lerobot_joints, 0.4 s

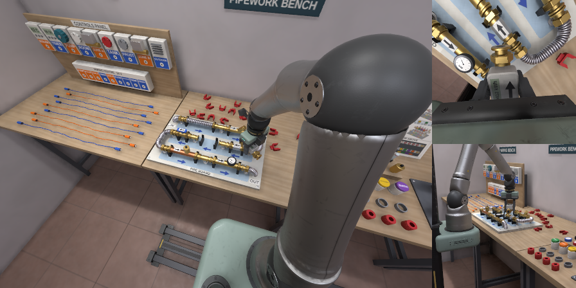R joints -31 18 -13 122 5 40 142, 427 137 131, 0 -1 -100, 79 -61 0, 42. Torso joints 526. Base. Camera 4 170 708, 57 16 -81, 27 -96 0
{"j1.pos": -30.8, "j2.pos": 18.2, "j3.pos": -12.6, "j4.pos": 122.4, "j5.pos": 5.2, "j6.pos": 40.2, "j7.pos": 142.2, "grip.pos": 38, "t1.pos": 525.9, "forward.pos": 0.0, "left.pos": 0.0, "turn_left.pos": 0.0}

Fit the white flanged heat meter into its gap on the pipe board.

{"j1.pos": -37.0, "j2.pos": 27.1, "j3.pos": -6.5, "j4.pos": 107.6, "j5.pos": 3.5, "j6.pos": 45.5, "j7.pos": 138.0, "grip.pos": 29, "t1.pos": 526.0, "forward.pos": 0.0, "left.pos": 0.0, "turn_left.pos": 0.0}
